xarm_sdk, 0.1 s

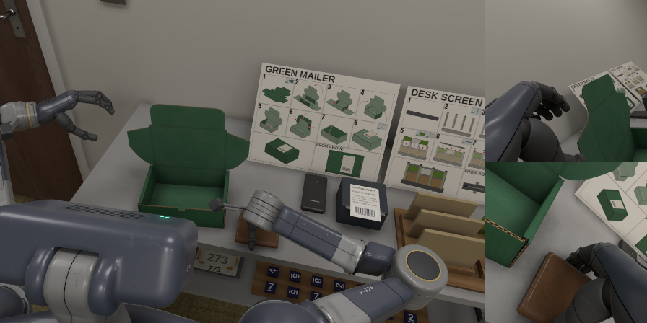R 474 -190 766, 0 0 -100, 99 -11 0, 96, tips 16 -10 124, 21 101 125, 4 104 125, -12 104 122, -27 100 105. L 587 204 985, 15 -76 -63, -51 49 -71, 62, tips 15 -8 124, 21 -85 125, 4 -85 125, -12 -87 122, -28 -88 109. Base. Camera -142 -133 1568, 73 -1 -68, 4 -100 6
right.set_servo_cartesian([474.3, -189.6, 766.0, -180.0, 0.2, 83.6])
right.set_gripper_position(850)
right.move_thumb(15.5, -10.0, 123.6)
right.move_index(21.3, 101.0, 125.0)
right.move_middle(4.0, 104.2, 125.4)
right.move_ring(-12.5, 104.2, 122.0)
right.move_little(-27.1, 99.8, 104.7)
left.set_servo_cartesian([587.2, 203.9, 985.5, -131.7, -18.1, -153.2])
left.set_gripper_position(551)
left.move_thumb(15.0, -8.0, 124.3)
left.move_index(20.9, -85.1, 125.1)
left.move_middle(4.3, -85.4, 125.1)
left.move_ring(-12.2, -86.7, 121.6)
left.move_little(-27.7, -88.2, 109.1)
base.move(0.0, 0.0, 0.0)

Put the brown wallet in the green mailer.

right.set_servo_cartesian([474.4, -189.8, 766.1, -180.0, 0.2, 83.6])
right.set_gripper_position(693)
right.move_thumb(15.0, -5.6, 124.4)
right.move_index(21.3, 96.2, 125.3)
right.move_middle(4.0, 98.5, 125.4)
right.move_ring(-12.5, 95.3, 121.9)
right.move_little(-27.7, 96.4, 106.1)
left.set_servo_cartesian([587.4, 204.0, 985.2, -131.6, -18.0, -153.2])
left.set_gripper_position(553)
left.move_thumb(14.7, -7.9, 124.3)
left.move_index(20.9, -85.3, 125.1)
left.move_middle(4.3, -85.2, 125.0)
left.move_ring(-12.2, -86.5, 121.6)
left.move_little(-27.8, -88.9, 109.0)
base.move(-0.1, 0.2, 0.0)
